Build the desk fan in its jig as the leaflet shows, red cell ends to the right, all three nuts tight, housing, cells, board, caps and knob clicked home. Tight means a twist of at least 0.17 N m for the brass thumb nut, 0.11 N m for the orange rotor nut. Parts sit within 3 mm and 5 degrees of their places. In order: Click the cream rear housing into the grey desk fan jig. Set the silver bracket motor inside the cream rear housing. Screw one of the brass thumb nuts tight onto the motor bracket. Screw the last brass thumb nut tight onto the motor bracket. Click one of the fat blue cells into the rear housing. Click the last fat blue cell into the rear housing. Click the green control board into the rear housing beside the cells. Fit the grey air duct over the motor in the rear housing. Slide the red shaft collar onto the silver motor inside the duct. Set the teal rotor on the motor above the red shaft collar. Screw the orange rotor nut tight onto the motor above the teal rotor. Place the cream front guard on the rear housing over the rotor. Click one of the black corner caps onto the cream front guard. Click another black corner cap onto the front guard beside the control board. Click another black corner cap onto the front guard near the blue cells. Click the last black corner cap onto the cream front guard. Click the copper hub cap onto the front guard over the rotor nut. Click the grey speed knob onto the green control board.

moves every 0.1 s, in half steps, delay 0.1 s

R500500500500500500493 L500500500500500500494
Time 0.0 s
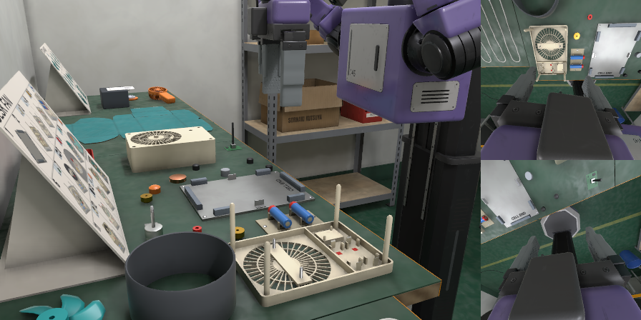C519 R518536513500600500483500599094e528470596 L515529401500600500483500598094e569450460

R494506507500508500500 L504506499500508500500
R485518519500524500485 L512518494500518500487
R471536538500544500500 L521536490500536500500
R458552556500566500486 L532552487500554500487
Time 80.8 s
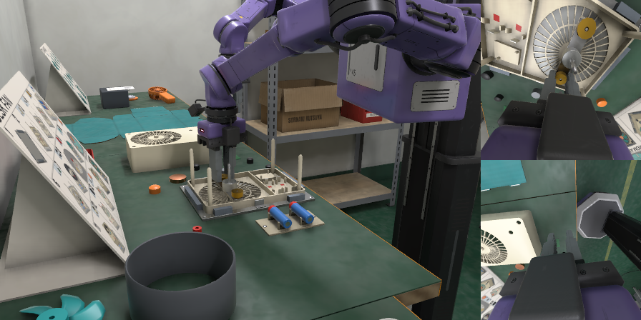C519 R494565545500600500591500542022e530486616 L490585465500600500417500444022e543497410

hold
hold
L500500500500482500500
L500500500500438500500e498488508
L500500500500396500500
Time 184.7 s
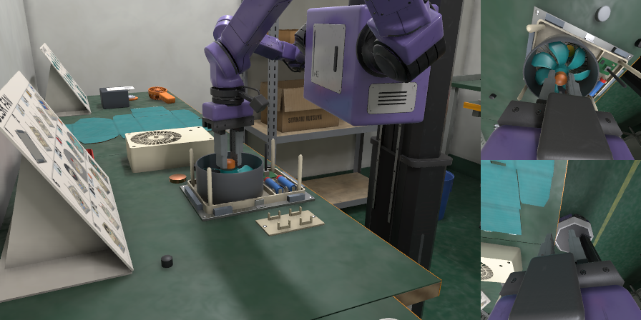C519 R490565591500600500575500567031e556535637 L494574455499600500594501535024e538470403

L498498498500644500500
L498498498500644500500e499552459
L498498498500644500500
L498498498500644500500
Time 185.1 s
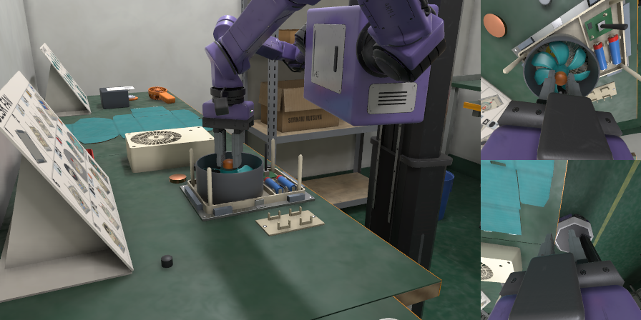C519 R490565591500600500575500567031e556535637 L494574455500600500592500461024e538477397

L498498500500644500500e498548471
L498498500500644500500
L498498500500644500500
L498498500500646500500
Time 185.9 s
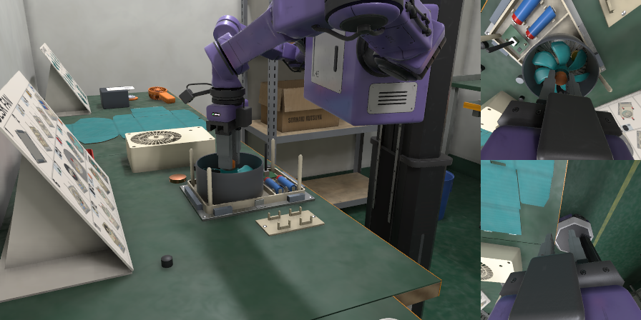C519 R490565591500600500575500567031e556535637 L494574455500600500438500422024e538494388

L498498500500624500500
L498498500500578500500
hold
hold
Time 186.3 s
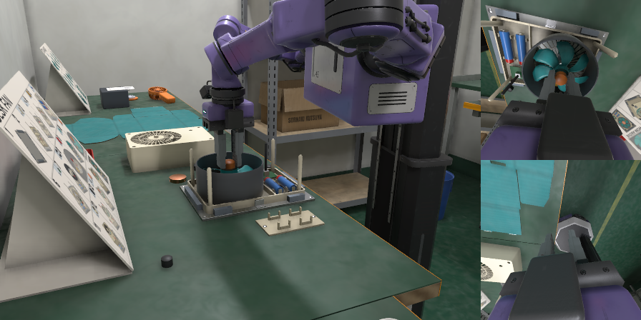C519 R490565591500600500575500567031e556535637 L494574455500600500406500467024e538498387

hold
hold
L500500500500500500500
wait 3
L500500500500498500510
L500500500500498500508
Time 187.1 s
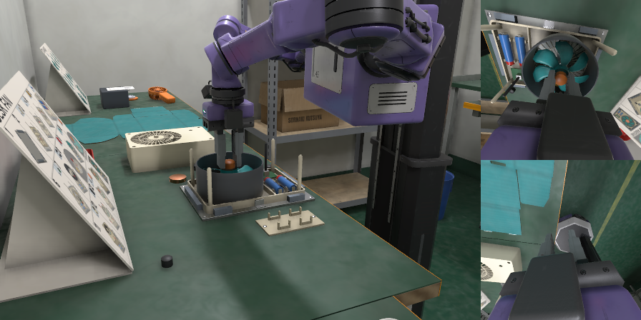C519 R490565591500600500575500567031e556535637 L494574455500600500405500468024e538498387

hold
hold
L502500502500486500500
L500498502500442500500
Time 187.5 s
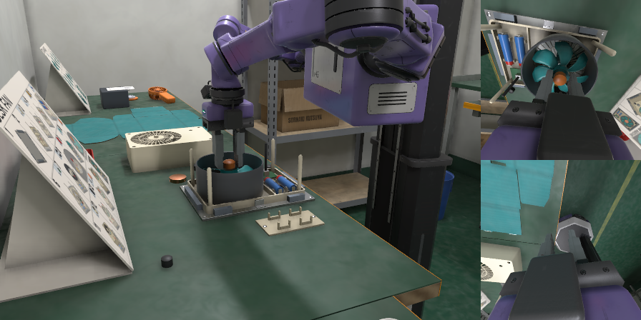C519 R490565591500600500575500567031e556535637 L494574455500600500406500467032e538498387

L500498502500398500500
L500498500500366500500e500470510
L500500500500358500500
L500500500500356500500
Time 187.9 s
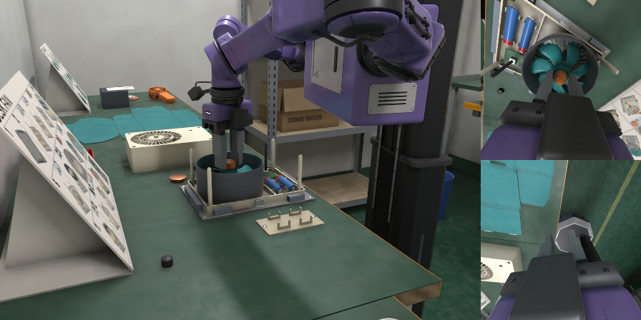C519 R490565591500600500575500567031e556535637 L494574455500600500440500420032e538493389

L500500500500356500500e501464515
L500498500500356500500
L500498500500356500500
L500498500500356500500e501458521
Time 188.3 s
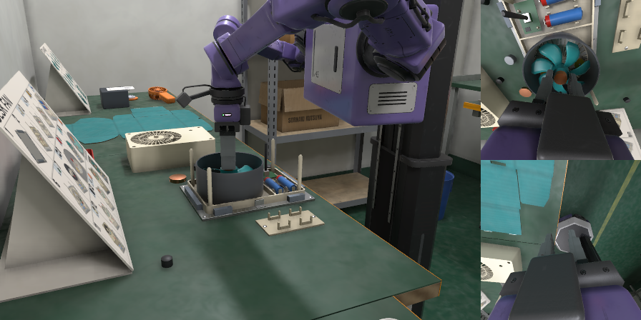C519 R490565591500600500575500567031e556535637 L494574455500600500522500402032e538486392

L500500500500354500500
L500500500500354500500e502458527
L500500500500356500500
L500500500500356500500
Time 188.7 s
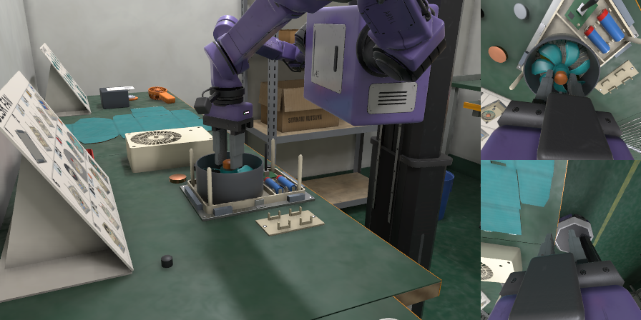C519 R490565591500600500575500567031e556535637 L493574455500600500589500454032e538478396

L500500500500356500500e501448541
L500500500500356500500
L500498500500356500500e501448551
L500498500500356500500
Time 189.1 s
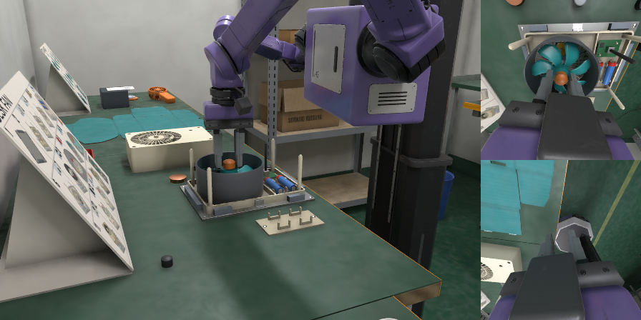C519 R490565591500600500575500567031e556535637 L493574455499600500593500538032e538469404

L500498500500356500500e504448564
L500500500500356500500
L500500500500356498500
L500500498500356500500e507458577
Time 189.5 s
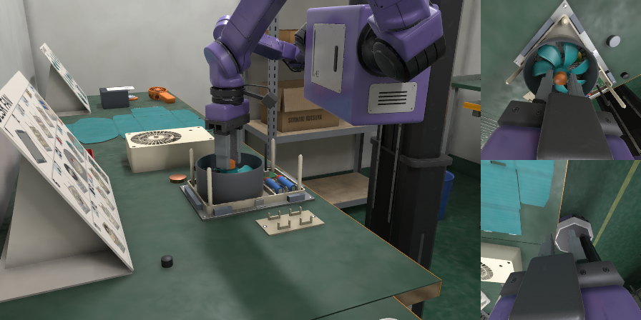C519 R490565591500600500575500567031e556535637 L494574455500600500531500595032e539460417

L500500500500356500500
L500500500500356500500
L500498500500356500500e507474577
L500498500500356500500
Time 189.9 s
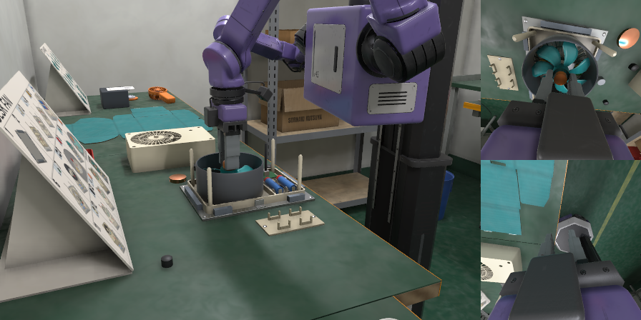C519 R490565591500600500575500567031e556535637 L494574455500600500447500585032e540454431

L500500500500370500500
L500500500500414500500
L500500500500460500495
hold
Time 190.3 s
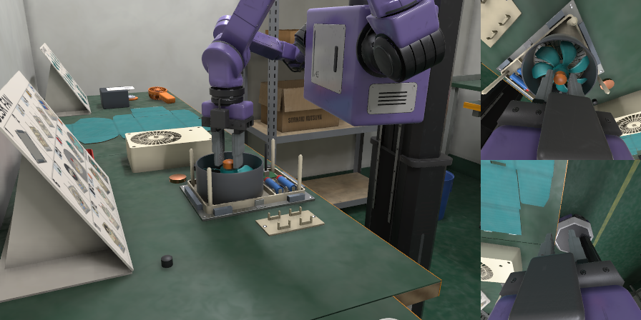C519 R490565591500600500575500567031e556535637 L493574455500600500405500532032e541452440

L500500498500500500495
L500500498500500500495
hold
L498500500500500500495
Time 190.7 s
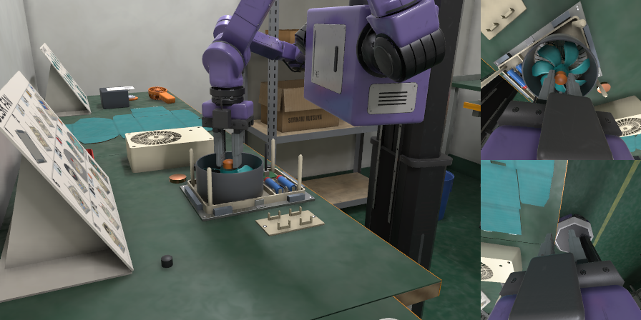C519 R490565591500600500575500567031e556535637 L494574455500600500405500530025e541452440

hold
L498500500500502500495
L498500500500516500500
L500500500500558500500
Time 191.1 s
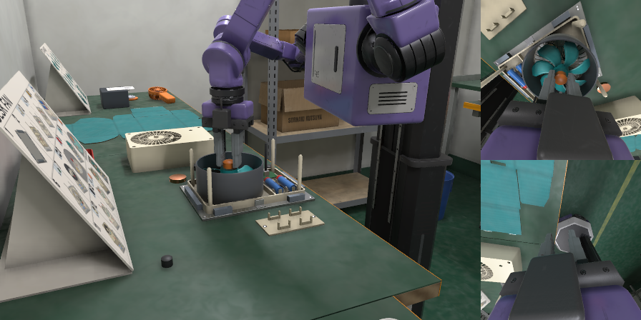C519 R490565591500600500575500567031e556535637 L494574455500600500405501532025e541452440

L500500500500602500500e495512439
L500500500502632500500
L500500500502642500500
L500500500502644498500
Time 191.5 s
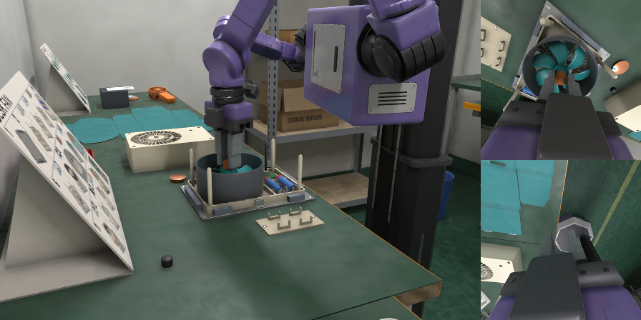C519 R490565591500600500575500567031e556535637 L494574455500600499447500585025e540454429

L500500500500644500500e493538414
L498500500500644500500
L498500500500644500500
L498500500500644500500e495552423
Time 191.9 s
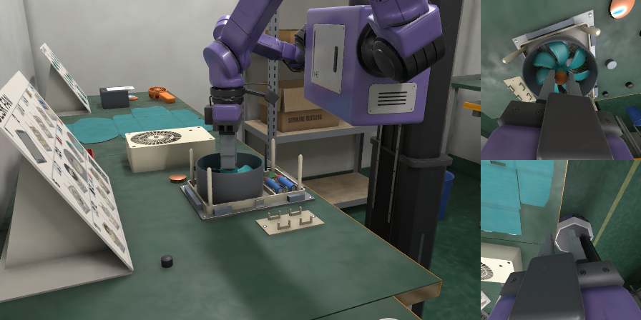C519 R490565591500600500575500567031e556535637 L494574455500600500530501595025e539461415

L498500500500644500500
L498500500500644500500
L498500500500644500500e497556440
L498500500500644500500
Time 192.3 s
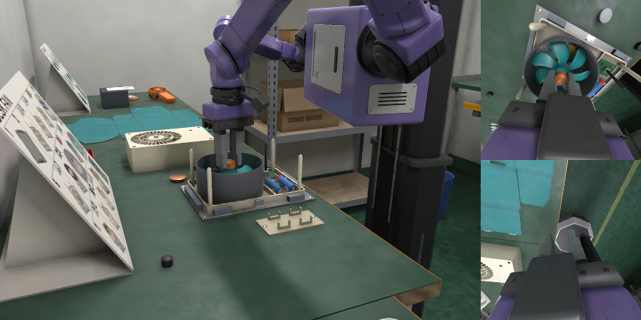C519 R490565591500600500575500567031e556535637 L494574455500600500592501538025e538470403

L498500500500644500500
L498500500502644500500e498554456
L498500500500644500500
L498498500500644500500e500552465
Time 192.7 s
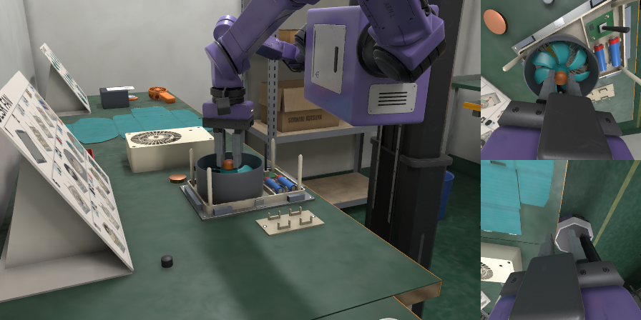C519 R490565591500600500575500567031e556535637 L494574455500600500589500455025e538479395

L498498500500646500500
L498498500500646500500
L498498500500644500504e499542477
L498498500500644500500
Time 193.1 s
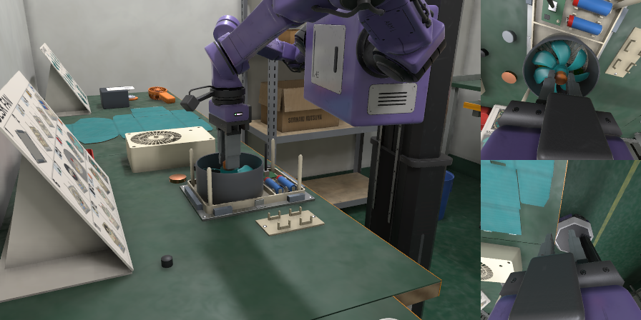C519 R490565591500600500575500567031e556535637 L494574455500600500523500403025e538487391

L498498500500644500500
L498498500500644500500e502538482
L498498500500644500500
L498498500500646500500
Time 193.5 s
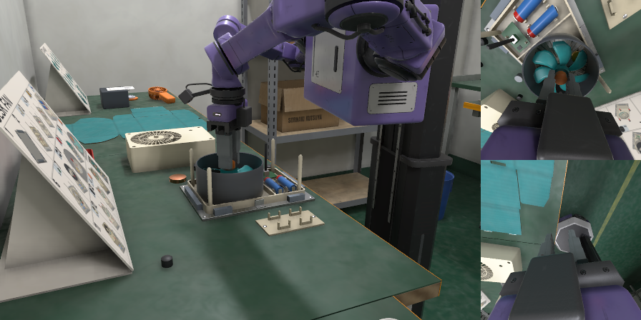C519 R490565591500600500575500567031e556535637 L494574455500600500441500419025e538494388

L498498500500632500500
L498498500500588500500
hold
hold
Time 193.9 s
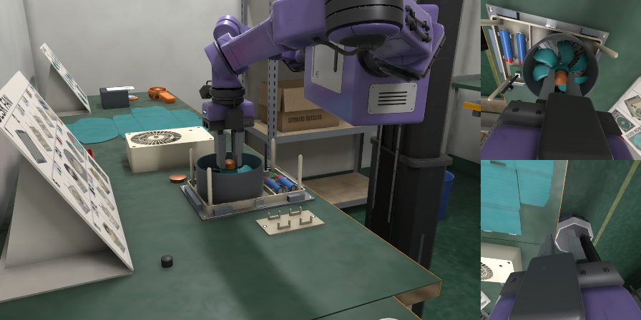C519 R490565591500600500575500567031e556535637 L494574455500600500406500467025e538497387

hold
L498498500500500500500
hold
hold
L500500500
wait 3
L500500500500500500510
L500500500500500500507
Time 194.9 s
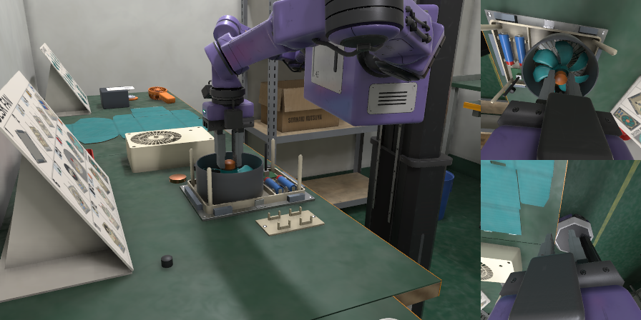C519 R490565591500600500575500567031e556535637 L494574455500600500405500468025e538497387

L500500500
hold
L502500502500490500500
L502500502500450500500
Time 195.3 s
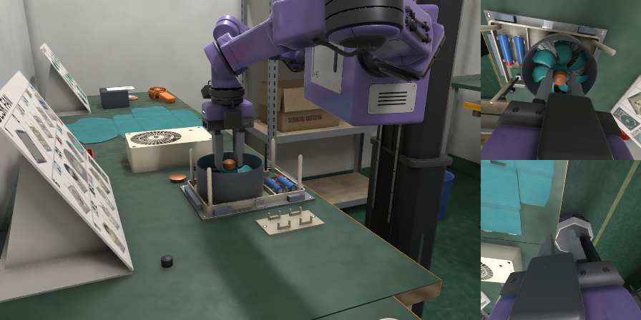C519 R490565591500600500575500567031e556535637 L493574455500600500405500468032e538497387

L500498500500404500500
L500498500500370500500e500470510
L500498500500358500500
L500500500500356500500
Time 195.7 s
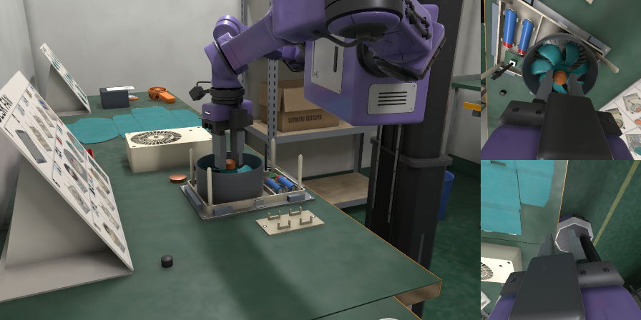C519 R490565591500600500575500567031e556535637 L494574455500600500437500423032e538493389

L500500500500356500500e501464515
L500500500500356500500
L500500500500356500500
L500498500500356500500e501458523
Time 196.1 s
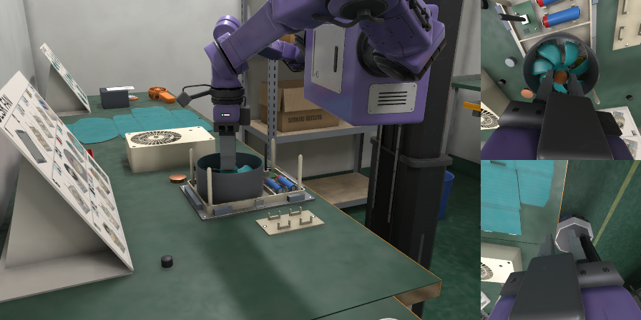C519 R490565591500600500575500567031e556535637 L494574455500600500518500402032e538486392

L500498500500356500500
L500498500500354500500
L500500500500354500500e501452533
L500500500500356500500
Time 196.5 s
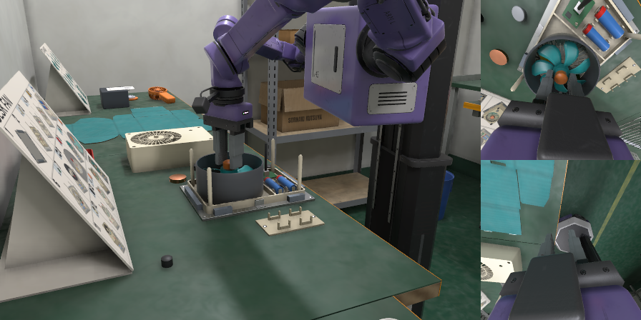C519 R490565591500600500575500567031e556535637 L493574455500600500587500450032e538477397

L500500500500356500500e501452539
L500500500500356500500
L500500500500356500500
L500498500500356500500e505448561
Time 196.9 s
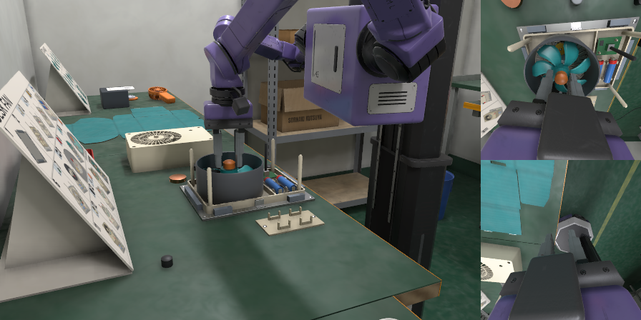C519 R490565591500600500575500567031e556535637 L493574455500600500594500534032e538468405

L500498500500356500500
L500498500500354500500
L500500500500356500500e504454573
L500500500500356500500
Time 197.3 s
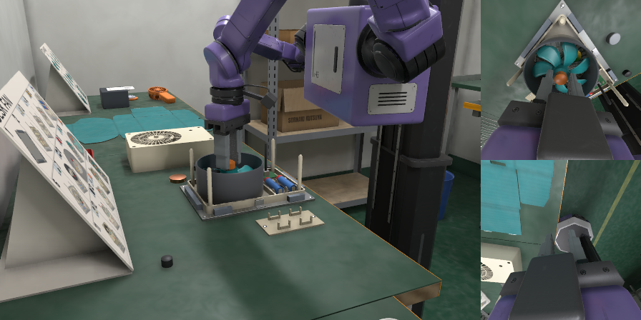C519 R490565591500600500575500567031e556535637 L494574455500600500535500594032e539459417

L500500500500356500500
L500500498500356500500
L500500500500356500500e507474577
L500500500500356500500
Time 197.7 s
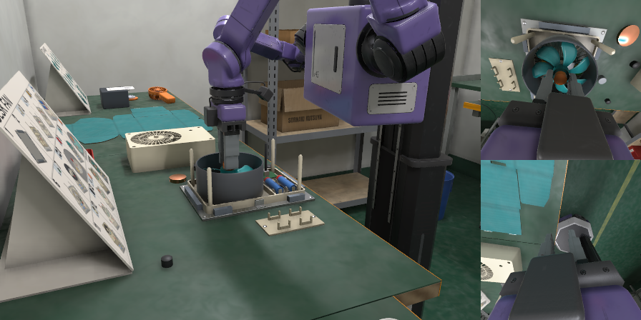C519 R490565591500600500575500567031e556535637 L494574455500600499451501587032e540453431

L500500500500364500500
L500500498500404500500
L500500500500450500496
hold
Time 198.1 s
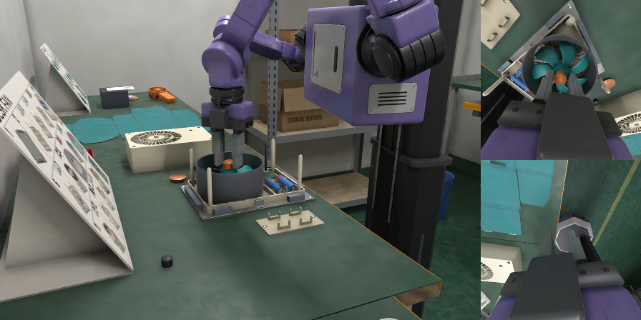C519 R490565591500600500575500567031e556535637 L493574455500600499405501533031e541452441

L500498500502498500496
hold
L498498500500502500496
hold
